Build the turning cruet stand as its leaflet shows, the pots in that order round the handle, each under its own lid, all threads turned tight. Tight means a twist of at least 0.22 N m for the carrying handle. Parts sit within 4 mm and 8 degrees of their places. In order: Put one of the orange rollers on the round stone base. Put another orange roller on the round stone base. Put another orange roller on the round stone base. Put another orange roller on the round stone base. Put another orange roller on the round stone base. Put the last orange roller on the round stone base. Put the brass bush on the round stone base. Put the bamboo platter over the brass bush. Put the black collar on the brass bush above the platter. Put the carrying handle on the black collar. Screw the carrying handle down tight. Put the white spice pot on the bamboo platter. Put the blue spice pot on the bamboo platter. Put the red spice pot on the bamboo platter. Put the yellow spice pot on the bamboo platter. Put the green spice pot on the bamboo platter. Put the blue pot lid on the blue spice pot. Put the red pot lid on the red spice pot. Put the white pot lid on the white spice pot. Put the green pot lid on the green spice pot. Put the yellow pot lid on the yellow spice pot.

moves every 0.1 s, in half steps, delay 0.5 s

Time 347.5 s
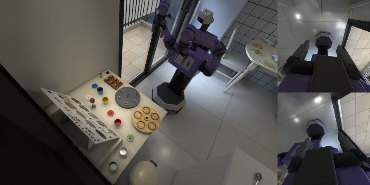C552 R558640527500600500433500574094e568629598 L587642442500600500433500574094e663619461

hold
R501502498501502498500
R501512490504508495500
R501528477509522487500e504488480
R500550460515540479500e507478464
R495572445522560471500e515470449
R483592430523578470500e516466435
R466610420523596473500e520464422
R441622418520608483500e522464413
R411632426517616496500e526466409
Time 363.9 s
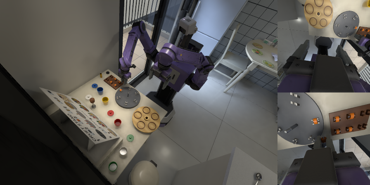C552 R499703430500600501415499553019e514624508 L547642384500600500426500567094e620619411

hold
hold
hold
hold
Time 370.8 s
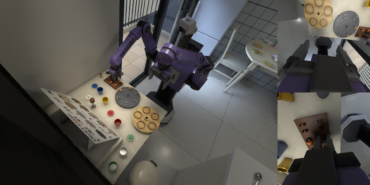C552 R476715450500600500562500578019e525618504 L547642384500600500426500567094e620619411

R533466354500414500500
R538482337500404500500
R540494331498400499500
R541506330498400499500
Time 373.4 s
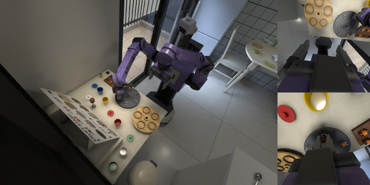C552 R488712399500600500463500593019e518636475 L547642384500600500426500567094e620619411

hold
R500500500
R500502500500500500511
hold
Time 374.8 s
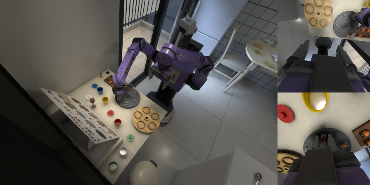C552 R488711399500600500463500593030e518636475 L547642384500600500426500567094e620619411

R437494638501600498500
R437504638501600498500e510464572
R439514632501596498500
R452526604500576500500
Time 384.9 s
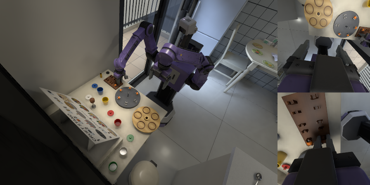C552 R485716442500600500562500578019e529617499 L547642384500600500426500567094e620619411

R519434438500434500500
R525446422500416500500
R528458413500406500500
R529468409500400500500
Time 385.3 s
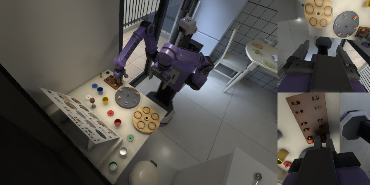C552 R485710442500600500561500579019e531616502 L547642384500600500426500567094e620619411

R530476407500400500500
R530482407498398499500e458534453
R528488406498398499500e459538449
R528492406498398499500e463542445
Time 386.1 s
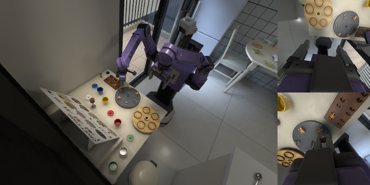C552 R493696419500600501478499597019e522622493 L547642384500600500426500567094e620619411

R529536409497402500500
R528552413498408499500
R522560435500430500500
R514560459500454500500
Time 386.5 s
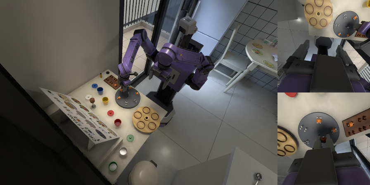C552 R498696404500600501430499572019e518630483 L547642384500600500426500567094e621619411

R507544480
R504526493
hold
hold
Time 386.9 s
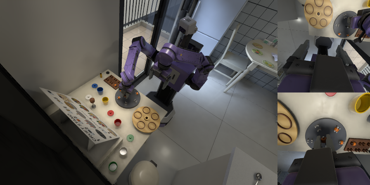C552 R502701391500600500404500528019e517640471 L547642384500600500426500567094e621619411

hold
hold
hold
R500504500
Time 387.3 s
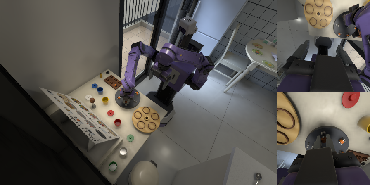C552 R504708387500600500401500514019e517643469 L547642384500600500426500567094e621619411

R498508499
R498512499
R498512499
R500512500
R500512500
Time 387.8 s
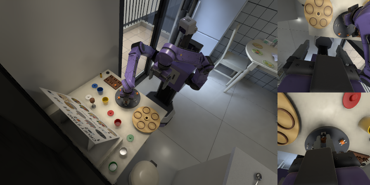C552 R504708387500600500401500514019e517643469 L547642384500600500426500567094e620619411

R500512500
R500510500
R500512500
R500510500
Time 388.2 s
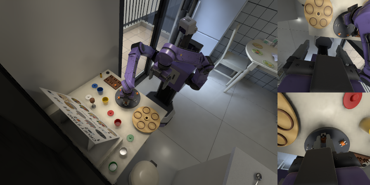C552 R504710387500600500401500514019e517643468 L547642384500600500426500567094e620619411

R500508500
hold
hold
hold
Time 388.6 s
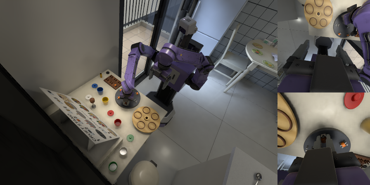C552 R504712387500600500401500514019e517644468 L547642384500600500426500567094e620619411

R500502500
R500502500500500500511
hold
R500502500
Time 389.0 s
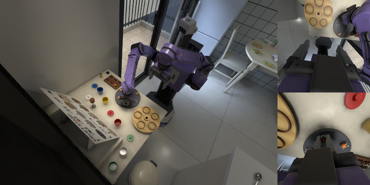C552 R504713386500600500401500514019e517644468 L547642384500600500426500567094e620619411

hold
R502498501
R502478501
R499456504498504499500e499490510
R491446519501522496500e496482520
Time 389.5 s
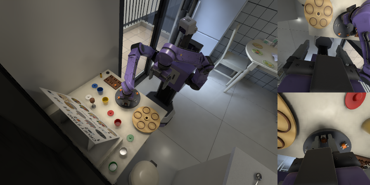C552 R504714386500600500401500514030e517644468 L547642384500600500426500567094e620619411

R483446535502544491503e491476532
R473458556505566488500e486470544
R465470568506582484500
R463480574507592482500
R463484576507596480500
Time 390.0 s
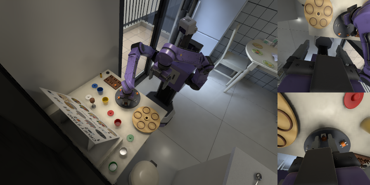C552 R503709387501600500401501517030e517643469 L548642384500600500426500567094e620619411

R463488576507598480500
R460492577507598480500
R460494577509598481500
R459496575509596481500e488476566
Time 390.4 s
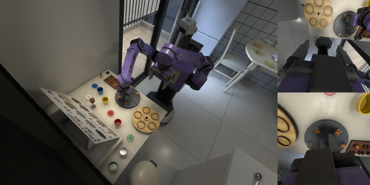C552 R499703396508600501415506553033e514638477 L547642384500600500426500567094e620619411

R462498575509596481500e489478567
R460502574507596480500
R460504574509598481500
R457506574509598481500
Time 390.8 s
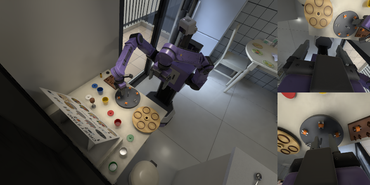C552 R492702408518598498454511588033e512633486 L547642384500600500426500567094e620619411

R459512573507596482500
R460518568507590482500
R469526555505572485500
R477530539503550490500
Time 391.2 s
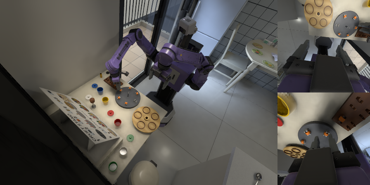C552 R486702419525596490505509599033e510630497 L547642384500600500426500567094e620619411

R487524521502528494500
hold
hold
hold
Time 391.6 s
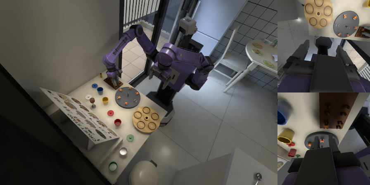C552 R480704430527594481552502585033e511627505 L547642384500600500426500567094e620619411

hold
R500516500
R500530500
R500542500
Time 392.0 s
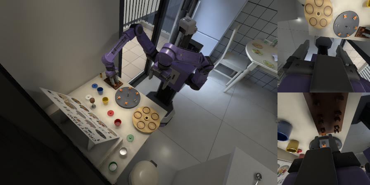C552 R478707432527594479562500579033e511627507 L547642384500600500426500567094e620619411

R500540500e486512498
R500532500
R503522500
R503514500
R500506500500500500467
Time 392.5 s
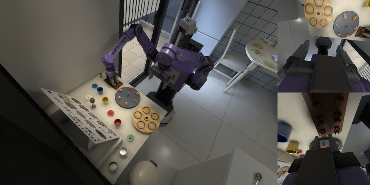C552 R478710432527594479562500579033e510627506 L548642384500600500426500567094e620619411

R500502500
hold
R500500500
hold
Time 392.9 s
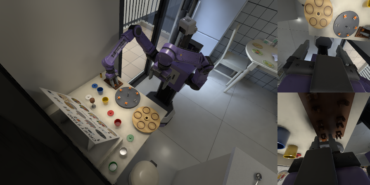C552 R478715432527594479562500579033e508629505 L547642384500600500426500567094e620619411

R500492500
R500482500
R500462500
R505444497
R524428478
R551420457
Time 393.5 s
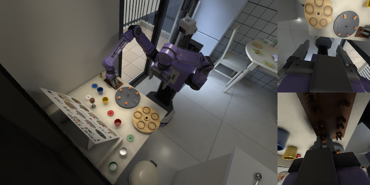C552 R478715432527594479562500579019e508629505 L547642384500600500426500567094e620619411

R580420429
R604428407
R618442393e551478447
R628456386e551484438
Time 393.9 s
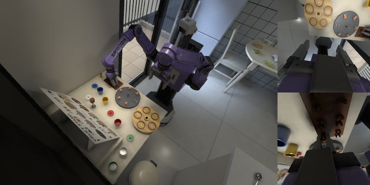C552 R478710432527594479562500578019e511627506 L547642384500600500426500567094e620619411

R630476383e549492431
R630496383e550500424
R621534393e542512420
R604566407e533520422
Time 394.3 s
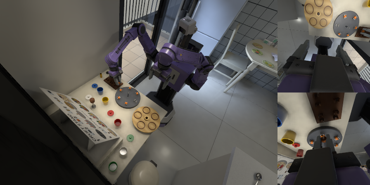C552 R490698422527594479562500579019e519622501 L547642384500600500426500567094e620619411

R573582436e517522438
R543578463
R519554484
hold
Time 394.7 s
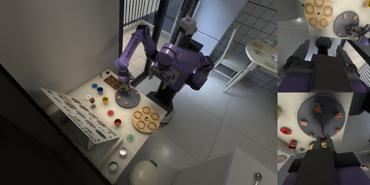C552 R510694404527594479562500579019e526622489 L547642384500600500426500567094e620619411

R501512498
hold
hold
hold
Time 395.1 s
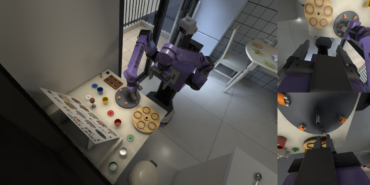C552 R522705394527594479562499579019e529625481 L547642384500600500426500567094e620619411

hold
R499504502
R499510502
R499514502
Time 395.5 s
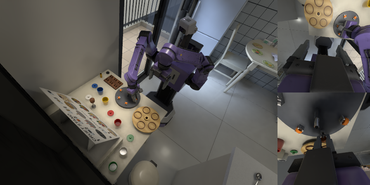C552 R522708394527594479562500579019e529625481 L547642384500600500426500567094e621619411

R500514500
R500514500
R500514500
R500516500
R500514500
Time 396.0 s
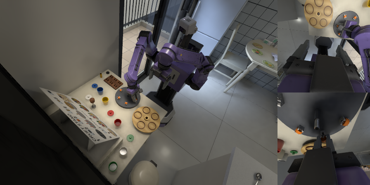C552 R522709394527594479562500579019e528625480 L547642384500600500426500567094e621619411

R500510500
hold
hold
hold
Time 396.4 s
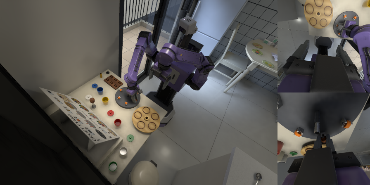C552 R522711394527594479562500579019e528626480 L547642384500600500426500567094e620619411

R500502500
R500504500500500500511
hold
hold
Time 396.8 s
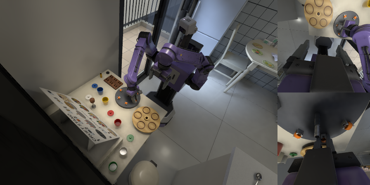C552 R522713394527594479562500579019e528626479 L547642384500600500426500567094e620619411

hold
R502496501 L500502500500500500460
R502474501 L498514493499502502460
R497450503 L497532485497504503460
R481426516502498504500 L494564471496508505484
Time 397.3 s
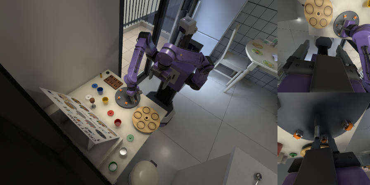C552 R522713394527594479562500579030e528626479 L547642384500600500426500567094e620619411

R458416533506500508504 L491596455495512506500
R428422559511500515500 L487622444493516508500
R401434581514500517500 L485636437492518509500
R380452600517500520500 L484642436491520511500e523514451
R369464609520500523500 L484644436491520511500e517520446
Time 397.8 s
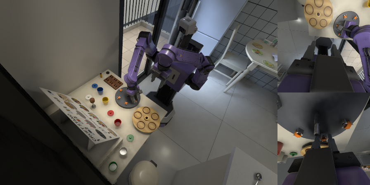C552 R522709394527594479562500579030e529625481 L547645383499600499426500568048e622618410

R365478614520500523500 L484644436491520511500
R364486615522500524500 L484644436492518512500
R363494617522500524500e481498531 L487642439492518512500
R361498615522500524500e478500529 L487636444492516509500
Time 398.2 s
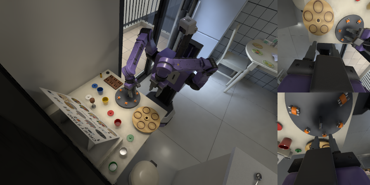C552 R511697403520597483562501579034e529621488 L545663375496600497432500573047e626619405

R361502615520500525500e476504524 L490612457493512508500
R361508615520500525500e477506520 L492584472495508506500
R363514617520500525500e474510518 L497550485
R364520615520500525500e471514512
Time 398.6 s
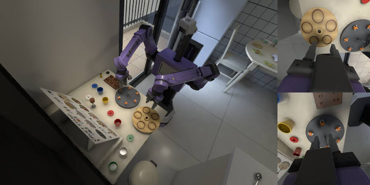C552 R490694419508599493562501579034e527620494 L543685365490599493440500580047e627623396

R369532612522500524500e467516508 L500510497
R377542603520500523500e465520504
R405548579516500519500
R437550554
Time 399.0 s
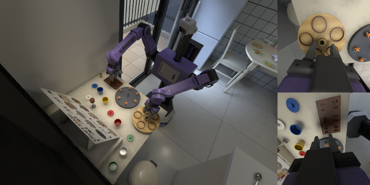C552 R471694434497600501562501579034e524620497 L542701358486599491445500583047e626627392

R467536529506500508500
hold
hold
hold
